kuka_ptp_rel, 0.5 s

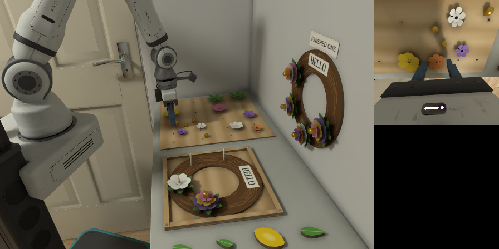R joints 47 31 132 0 17 14, 323 -284 29, 0 0 -100, -88 -48 0, 51. Torso joints 526. Base. Camera -473 -663 499, 81 33 -50, 33 -94 -8

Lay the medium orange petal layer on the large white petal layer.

PTP_REL {A1 -0.01, A2 1.32, A3 -0.10, A4 -0.01, A5 -1.14, A6 -0.01}
GRIP(46.5)
